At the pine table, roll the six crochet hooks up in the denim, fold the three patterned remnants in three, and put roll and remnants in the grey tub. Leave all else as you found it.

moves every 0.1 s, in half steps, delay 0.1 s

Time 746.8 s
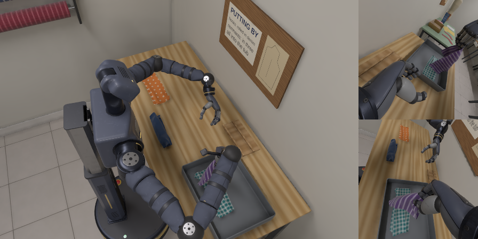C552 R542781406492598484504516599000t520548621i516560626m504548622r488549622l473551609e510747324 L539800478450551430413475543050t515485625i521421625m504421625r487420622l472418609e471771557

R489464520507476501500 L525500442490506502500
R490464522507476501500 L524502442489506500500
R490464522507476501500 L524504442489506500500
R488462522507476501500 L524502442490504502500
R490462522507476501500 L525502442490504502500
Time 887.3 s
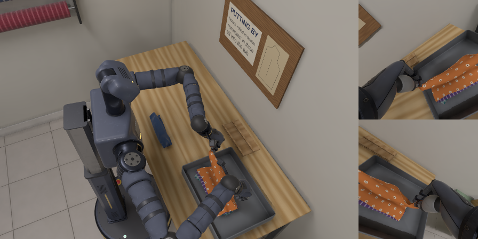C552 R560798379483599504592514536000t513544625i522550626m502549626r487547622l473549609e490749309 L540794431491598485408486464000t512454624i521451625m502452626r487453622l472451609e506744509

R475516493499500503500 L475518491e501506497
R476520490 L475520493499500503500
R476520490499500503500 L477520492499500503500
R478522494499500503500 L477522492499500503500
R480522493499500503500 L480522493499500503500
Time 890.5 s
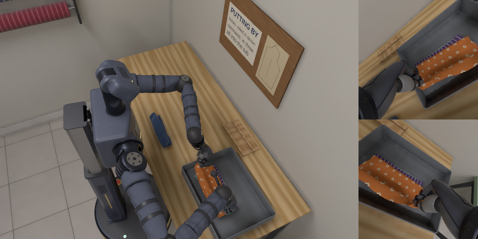C552 R548821375462592497587537533000t513544625i522550626m502549626r487547622l473549609e492753311 L528818427469592478413463467000t512454624i521450625m502451627r487453622l472451609e505760509

R518514506495502509500e532504519 L523514508495502509500
R518514508497502508500 L519516505497502508500
R516514508497502508500 L519518505497502508500
R516514506496502506500 L519518505497502508500
R515516505496502506500 L520518507499502507500
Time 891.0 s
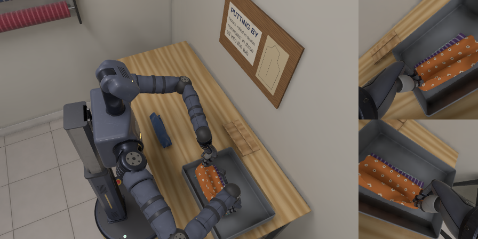C552 R552824376455589495584545530000t513544625i522550626m502549626r487547622l473549609e498755315 L534822428462589475416455469000t512453624i521450625m502451627r487453622l472451609e505763509

R516516506499502507500 L520518507498502505500
R518514506499502507500 L519518505496502506500
R518514506496502506500 L520518507496502506500
R515514505496502506500 L520518507498502505500
R515514505498502505500 L518518508498500505500
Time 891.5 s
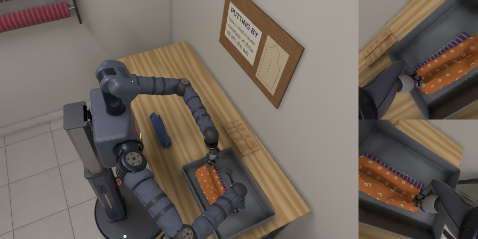C552 R557829378449586493582551528000t513545625i522551626m502549626r487547622l473549609e505757320 L539827430455586474418449472000t511452624i521450625m502451627r487453622l472451609e504766509

R516514506500502504500 L518516506498500505500
R516514506498502505500 L520516507500502504500
R516514506 L520516507500502504500
R513510505499502503500 L515514505499502503500
R508508503499502503500 L510510504499502503500
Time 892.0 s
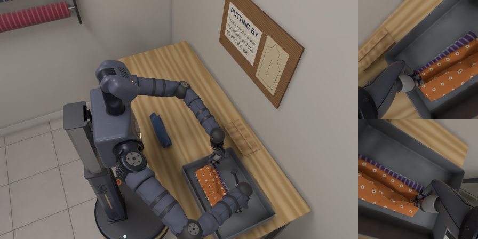C552 R561832379445583493579555526000t513545625i522551626m502549626r487547622l473549609e509760325 L544831432451583474421445474000t511452624i521450625m501451627r487453622l472451609e504768506

L505504502
hold
hold
Lt507471484
hold
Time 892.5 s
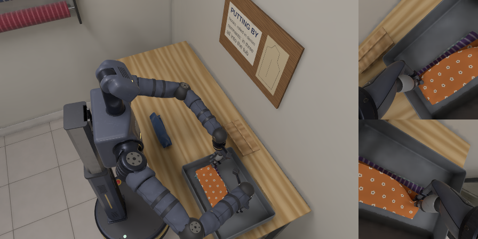C552 R562833380444582493579556525000t513545625i522551626m502549626r487547622l473549609e511760326 L545833432449582474421444475000t512447622i521453625m502451627r487453622l472451609e504769505

hold
hold
hold
Lt507474485
hold
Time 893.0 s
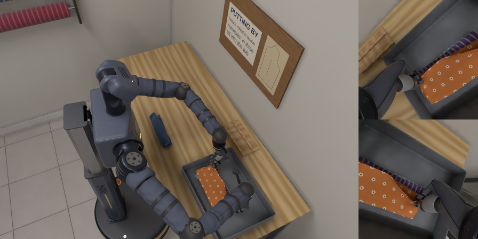C552 R562833380444582493579556525000t513545625i522551626m502549626r487547622l473549609e511760326 L546833432450582474421444475000t512443621i521452625m502452626r487453622l472451609e504769505

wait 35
R503500501 L502500499
L503500501
R503500501
R503498501t506534482 L503498501t507477486i497518491
R503496503t505524488i498486494m502494496r500504500l499503500 L503498501t506487493i498511495m503506496r500496500l500496500
R505496502t503510495i498494497m502499497l499504500 L503496501t504501500i499504498m502503497r500497500l500497500
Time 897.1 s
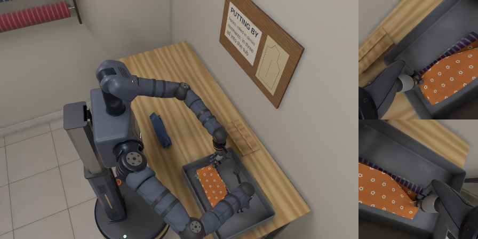C552 R563833380444582493579556525000t513545625i522551626m502549626r487547622l473549609e511761327 L546833432449582474421444475000t512443621i521453625m502452626r487453622l472451609e504769505

R505494502t502490500i499511501m501511499r500510500l499511500 L505494502t503521504i500490501m501490499r500486501l500489500e504488498
R505494502t501478500i498516499m501523501r500519500l500519500 L508492503t505528504i501481501m500481500r500483501l500482500
R507494501t502475500i498518498m501520499 L506494504t505540504i501480501m501478499r500481500l500485500
R508494503t500486500i499512499m501510499r500511500 L506496504t505545506i501482502m501478500r500491499l500491500
R509496505t500497500i500504500m500501499l501504500 L510496502t506541506i500484503m502484499r500496499l501495500
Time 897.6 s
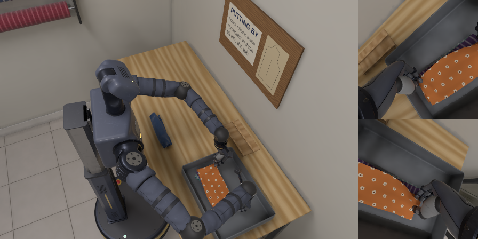C552 R564832380444582493579556525026t515527624i521565625m504569626r487565622l472568609e512760328 L548831433450582474421444475000t512450617i521447623m503439625r487434622l472434609e504767505

R510498504m500498501r500502500 L510496504t500506501m501498500
R512496504t500502500l500501500 L510496504t498493501m500504501l500498500
R513496505m500499500 L513496505t498490501m499506501
R514496507 L515496505t499494500
R516496506 L516496506
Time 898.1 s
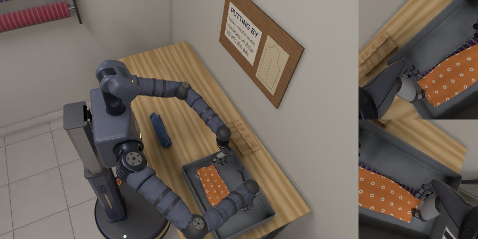C552 R567831382444582493579556525031t515524624i521569625m504569626r487570622l472571609e514761330 L551830434449582474421444475034t516479624i521431625m504429625r487430622l472429609e505766504

R518492506 L518494508
R518488506 L518488508
R518480506 L518480506
R516470506 L515470505
R511458506 L510458504
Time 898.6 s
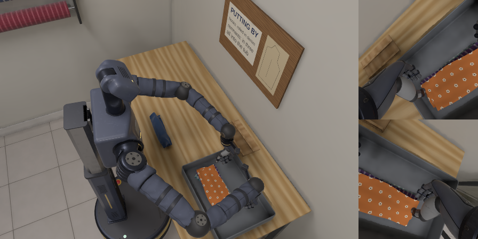C552 R572828383444582493579556525030t515524624i521569625m504569625r487570622l472571609e517760333 L555827436449582474421444475030t515476624i521431625m504431625r487430622l472429609e505765502

R506450504 L506450504
R503448501 L503448501
R502452499e504476498 L500452500
R500472500 L500472500
R500490500
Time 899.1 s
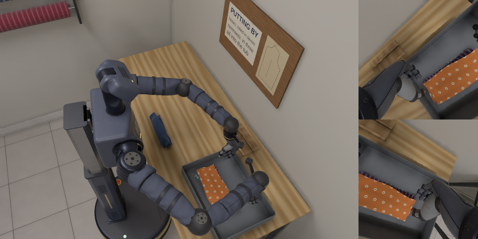C552 R574816384444582493579556525030t515524624i521569625m504569625r487570622l472571609e518756333 L557815436450582474421444475030t515476624i521431625m504431625r487430622l472429609e506759502

hold
hold
hold
hold
B494500509
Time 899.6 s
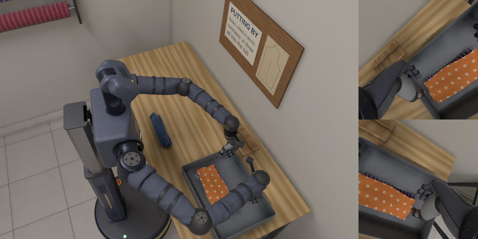C552 R574815384444582493579556525030t515524624i521569625m504569625r487570622l472571609e518755333 L557814436450582474421444475030t515476624i521431625m504431625r487430622l472429609e506758503

B485500526
B475499544
R492494506500498500500 L492494506 B467498557
R494494507 B462498563
B462498563
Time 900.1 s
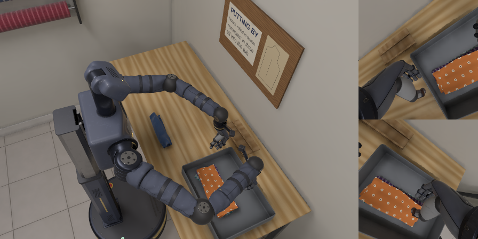C552 R567815406445582483573557538030t515524624i521569625m504569625r487570622l472571609e520755346 L541814455455582466426444462030t515476624i521431625m504431625r487430622l472429609e481758511

B465498559
B471499549
R502502499 B480499533
B490500516
R503502497500502500500 L506502498
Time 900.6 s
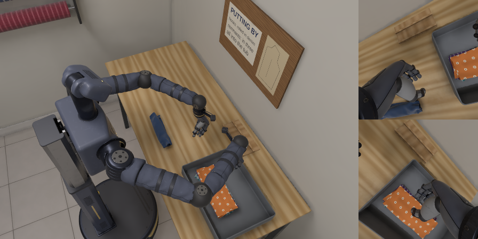C552 R556814424449582475567556549030t515524624i521569625m504569625r487570622l472571609e520755358 L524814468461582459433444451030t515476624i521431625m504431625r487430622l472429609e456758515

R505504496
hold
hold
hold
hold
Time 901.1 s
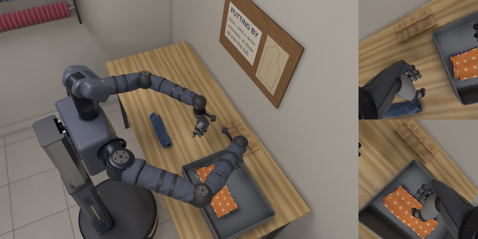C552 R557815423449582476567556548030t515524624i521569625m504569625r487570622l472571609e519755358 L524814468460582459433444452030t515476624i521431625m504431625r487430622l472429609e455758515

hold
hold
hold
R484498509501502497500t500497500i500504500m500504500r500503500l500504500 L487498510501502497500t500503500i500497500m500497500r500497500l500497500
R467498520504502494500t500488500i500512500m500512500r500512500l501510500 L474498522504502494500t500511500i500488500m500488500r500488500l501490500
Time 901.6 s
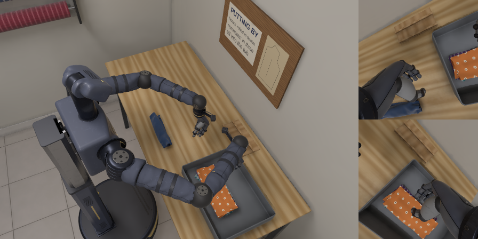C552 R556815424449582476567556548030t515524624i521569625m504569625r487570622l472572609e520755358 L524814468460582459433444452030t515476624i521431626m504431625r487430622l472428609e455758515

R451498533505502491500t500480500i500519500m500518500r501515501l500519499 L461500536507504491500t500519500i500481500m500482500r500482500l501484500
R439498541506504489500t500475500i500524500m500524500r500522500l500521496 L449500543507506491500t500524500i500476499m500479500r501481501l500480497
R433500543507506486500t500481500i500515501m500518500r500518499l500515495 L446502547508506488500t500519500i500482500m500481500r500481500l500485496
R433500543507506486500i500509500r500512499 L446502547508506488500
R433502543508504488500t500497500l500504499 L448502546509508490500i500497500r500494499l500496498e447490561
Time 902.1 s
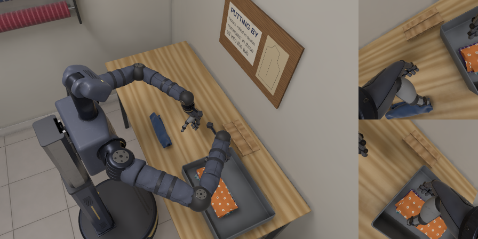C552 R542815434457588482574546548087t515496624i521597626m504597625r487597622l473597606e518755354 L513814479468589467426454451086t515503624i521402626m504403626r487403622l473404606e446759530

R434502545508504488500m500501500r500502500 L448502546509508490500l500498499
R436502544508504488500e505500513 L448502546508506488500l500498499
R435502542506506489500 L448504546506506489500
R435502542506506489500 L448504546509508490500
R435504542508504488500 L449506545509508490500
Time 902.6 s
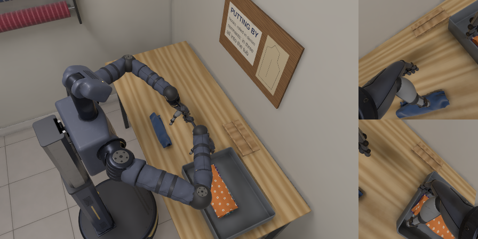C552 R525816446467594490581534547090t515494624i521599625m504599625r488600622l472600605e519756357 L499815492476594475418467453090t515505624i521401625m504401626r488400622l473401605e431758545

R437504541507504486500 L451506542508506488500
R437504541505504487500 L449508543508506488500
R438508543506504489500 L449510543506508489500
R438514543506504489500 L449514545506508489500e427498528
R437518541505504487500 L451520542506508489500e426498525
